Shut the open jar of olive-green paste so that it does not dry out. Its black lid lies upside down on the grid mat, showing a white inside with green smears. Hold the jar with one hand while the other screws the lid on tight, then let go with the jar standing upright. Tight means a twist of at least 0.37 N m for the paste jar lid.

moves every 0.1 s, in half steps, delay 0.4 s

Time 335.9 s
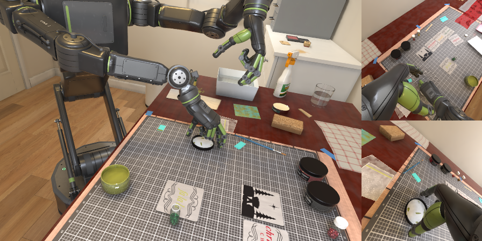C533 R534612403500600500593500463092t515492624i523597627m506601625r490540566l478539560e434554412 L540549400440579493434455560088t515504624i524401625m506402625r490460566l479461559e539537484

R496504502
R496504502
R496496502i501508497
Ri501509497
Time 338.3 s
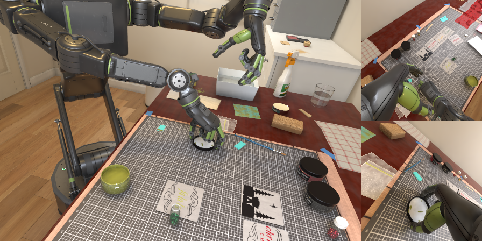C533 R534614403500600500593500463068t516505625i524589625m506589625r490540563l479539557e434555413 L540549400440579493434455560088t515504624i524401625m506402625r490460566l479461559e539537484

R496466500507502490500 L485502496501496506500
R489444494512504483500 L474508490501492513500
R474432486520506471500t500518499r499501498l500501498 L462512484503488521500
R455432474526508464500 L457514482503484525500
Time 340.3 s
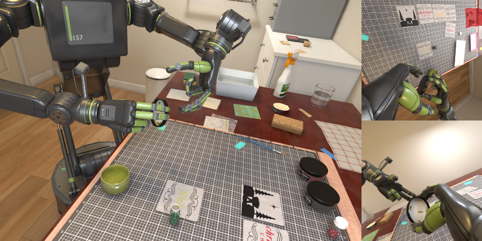C533 R494577379585526547553459426068t515505624i524588625m506588625r490543556l478542551e368564383 L506561384411527463461413530088t515504624i524401625m506402625r490460566l479461559e534557480

R471482485514502478500e492512506 L471504489501496506500
R481488491509502485500e495510504 L481502493
R490492498506502493500 L490500498
R496496502
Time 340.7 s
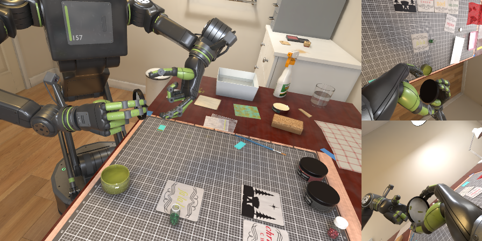C533 R482569373589493544539461416068t515505624i524588625m506588625r490543556l478542551e360565384 L495564379411520458467409527088t515504624i524401625m506402625r490460566l479461559e532561477

hold
hold
hold
hold
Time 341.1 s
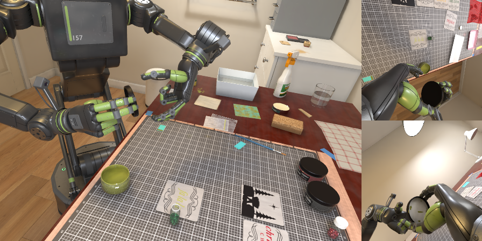C533 R479567371589483542534464413068t515505624i524588625m506588625r490543556l478542551e358567385 L492564377411518457469409526088t515504624i524401625m506402625r490460566l479461559e530563476

R503498503 L500496504
hold
R502498504
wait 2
L480502494498500501500
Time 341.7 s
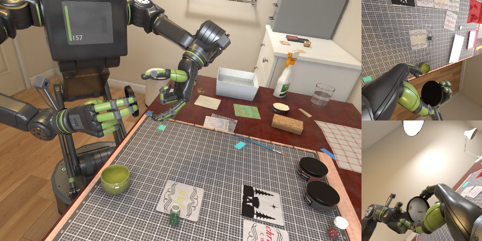C533 R479567371589483543534464413068t515505624i524588625m506588625r490543556l478542551e358568385 L492564377411518457469409526088t515504624i524401625m506402625r490460566l479461559e530563476

L463504486
L458504484499502503500
L464502488
L475502494
L483500497
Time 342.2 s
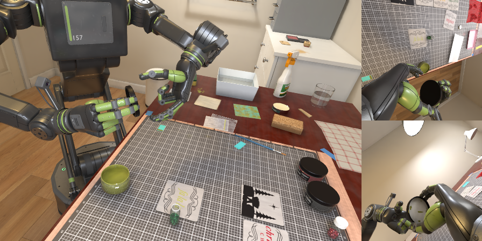C533 R480567371589483542534464413068t515505624i524588625m506588625r490543556l478542551e359568385 L489565376411517457469409527088t515504624i524401625m506402625r490460566l479461559e530563475

L491500500
hold
hold
hold
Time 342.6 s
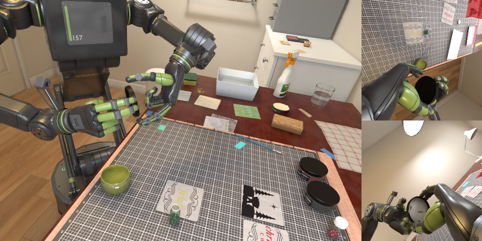C533 R479567371589483542534464413068t515505624i524588625m506588625r490543556l478542551e359568385 L483565374411516458470408527088t515504624i524401625m506402625r490460566l479461559e527564472

Lt500486500i500512500m500512500
hold
Lt500487500i500511500m500512500
Lt500498500i500499500m500503500
Lt500488500i499504500m500504499r500500499l500499499
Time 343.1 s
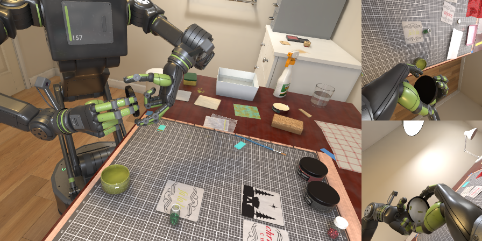C533 R479567371589483542534464413068t515505624i524588625m506588625r490543556l478542551e358568385 L482566373411516458470408527087t515504624i524402625m506402625r490460566l479461559e527564471

Lt501477499i499509500m500509499r500500497l500500498
Lt501469497i499514500m500513498l501500497
Lr500500497l501500497
Lt502470497i499515500m500515498r500500497
Lt502470496r500500497l500500498
Lr500500497l500500498
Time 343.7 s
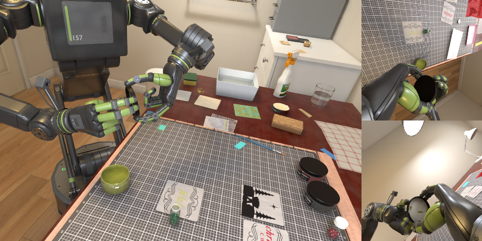C533 R479567371589483542534464413068t515505624i523588625m506588625r490543556l478542551e359568385 L482566373411516458470408527069t515495624i524411625m506411625r490460565l479461558e527564471

Ll500499498
Rt502518499i500492500 Lr500499497l500499498
Rt501509500i500496500m500494499
Rt499500500i499500500m500499500
Rt500498500i500502500m500502500 Lr500499499l500499499
Rt500496500i500504500m500504500
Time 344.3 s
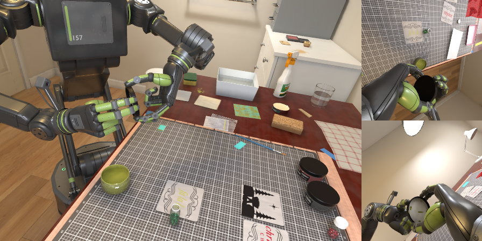C533 R480567371589483542534464413068t515505624i523588625m506588625r490543556l478542551e359568385 L482566373411516458470408527068t515494624i524412626m506412625r490460559l479460553e527564471

Rt501491500i500511500m500511500r500499502l500499501
Rt501488500i500509501m501513500r500497503l501497503 Li498515499r499499499l500499499
Rt500492500m501509500r500498506l500499504
Ri500503500r500499504l500499503
Rl501499506
Ri500502499r500500502
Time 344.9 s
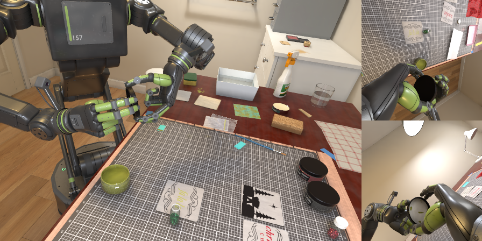C533 R479567371589483542534464413084t515497624i523597626m505596625r490542557l478541551e358568385 L482566373411516458470408527068t515494624i524412626m506411625r490459557l478459552e527564471

Rr500500502
Rr500500502
Rr500500502
Rr500500502
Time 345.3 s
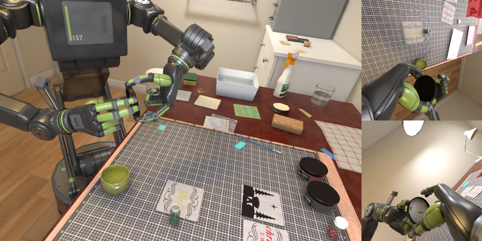C533 R479567371589483542534464413095t515491624i523602626m506602625r490541561l479539557e358568385 L482566373411516458470408527068t515494624i524412625m506411625r490458556l478458551e527564471

R488500497r500500502 L510496507501500497500
R468504488 L529494515500502496500
R458514486502510505500 L536496517502506484500
R463526490507526515500 L528504514506510469500
R470534496511536524500e454526525 L515508509508512459500
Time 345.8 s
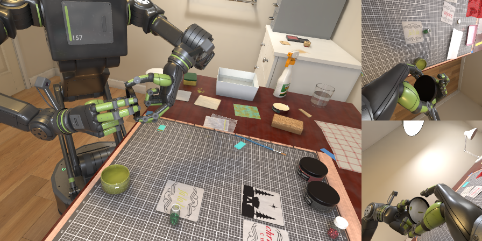C533 R479567371589483542534464413093t515492624i523598627m506602625r490540565l479539559e358568385 L482566373411516458470408527068t515494624i524412625m506411625r490458556l478458551e527564471

R477536502512536526500e467516519 L511512506508514455500
R480538505510538526500e482504508 L511512504509514452500
R484540503511540528500e495494498 L512512503508514455500
R486540504512536527500e515466480 L511512506509512456500
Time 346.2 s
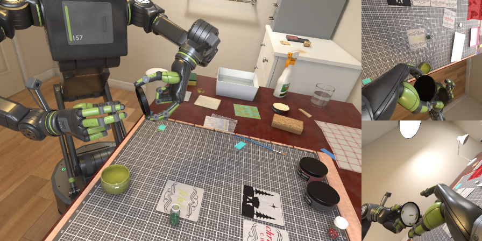C533 R473571368593486534528467410093t515492624i523598627m506602625r490540566l479539559e351569387 L488566376412528462460412527068t515494624i524412625m506411625r490458556l478458551e529561472

R488536503512534526500e537432461 L510512507508512459500
R487534501511534524500e556418455 L505514502506512460500
R487536499512536526500e572422461 L491520491507512457500
R487536499511538528500e581434470 L474526477509512456500
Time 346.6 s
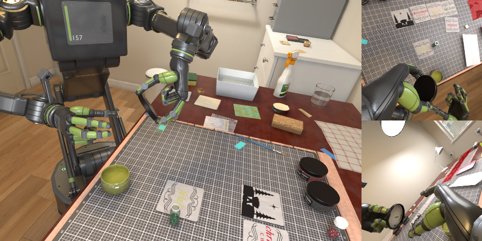C533 R468580367600503506506479403093t515492624i523598627m506602625r490540566l479539559e346570390 L491571377423558473436428527068t515494624i524412625m506411625r490458556l478458551e528552467

R485538500511540528500e587448478 L459532463508514455500
R487540499512540527500e586466487 L450536457508514455500
R494540496512538527500e586482496 L447538456508514455500
R505542491510536526500e587492503 L448536458506512455500
